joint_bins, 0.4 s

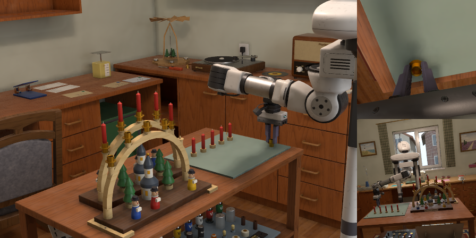R joints 1 97 104 105 87 75 -3, 550 -383 36, 0 1 -100, 98 -18 0, 20. Torso joints 635. Base. Camera -143 1484 706, 50 -82 -28, -86 -51 -3

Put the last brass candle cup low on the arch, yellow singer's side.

105 140 116 146 117 134 134 0 128 128 128 128
